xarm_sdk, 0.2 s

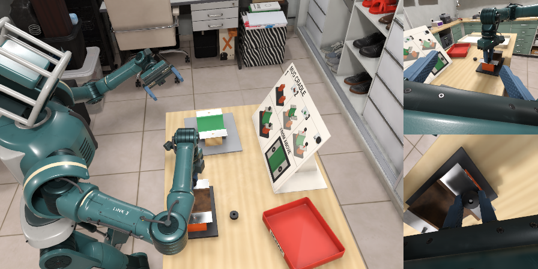R 420 -192 87, 0 0 -100, 72 69 0, 27. L 467 124 264, 11 -99 -7, -94 -8 -33, 110. Base. Camera 207 -893 997, 25 68 -69, 91 -41 -6
right.set_servo_cartesian([419.8, -191.9, 87.1, -180.0, 0.2, 134.0])
right.set_gripper_position(208)
left.set_servo_cartesian([467.0, 123.5, 264.5, -102.1, -70.4, -162.1])
left.set_gripper_position(850)
base.move(0.0, 0.0, 0.0)

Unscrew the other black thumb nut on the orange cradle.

right.set_servo_cartesian([419.4, -190.1, 88.0, -180.4, -0.1, 164.1])
right.set_gripper_position(0)
left.set_servo_cartesian([466.8, 123.9, 264.6, -102.0, -70.4, -162.2])
base.move(-0.1, 0.3, 0.0)
